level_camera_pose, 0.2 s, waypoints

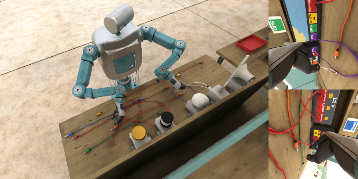R -205 908 386, -64 62 -47, 59 0 -80, 13, tips 15 27 124, 15 67 125, 6 43 74. L 306 872 643, 71 62 34, -42 0 91, 14, tips 15 -26 124, 16 -67 125, 6 -43 74. Base. Camera 995, -6 81 58, 100 7 0
R449727346436562453559500420013t500500500i500500500m500500500 L577718411571562534458500591014t500500500i500500500m500500500 B500500500

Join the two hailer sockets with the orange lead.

R450732345434562456556500417013i500499500 L578729409570561537454500589013
